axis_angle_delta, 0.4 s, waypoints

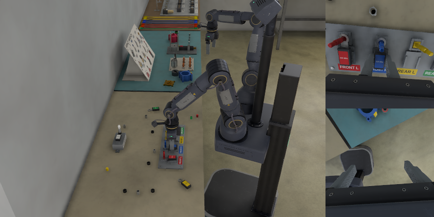R 377 -389 246, 0 0 -100, 0 -100 0, 110. L 320 376 36, 0 0 -100, 35 -94 0, 25. Base. Camera -231 1576 1177, 37 -74 -57, -90 -43 -3

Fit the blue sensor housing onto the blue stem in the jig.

right position: 0.0 0.0 0.0; rotation: -0.32 -0.95 0.01 0.1
left position: 0.0 -0.1 -0.4; gripper: 2.0
base: 0.0 0.0 0.0
